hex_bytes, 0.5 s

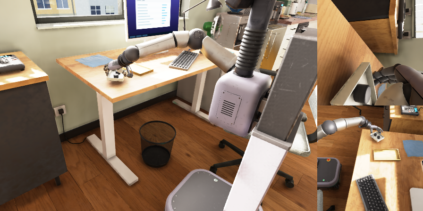R -202 410 996, -1 81 58, -100 -4 3, 79, tips 9 -10 101, 17 82 105, 3 82 107, -11 102 97. Camera 1190, 3 50 86, 100 -6 0

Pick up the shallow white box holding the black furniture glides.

4EC6B87E88C8AD69BF3C08157FA7FC800800800800800800800800800
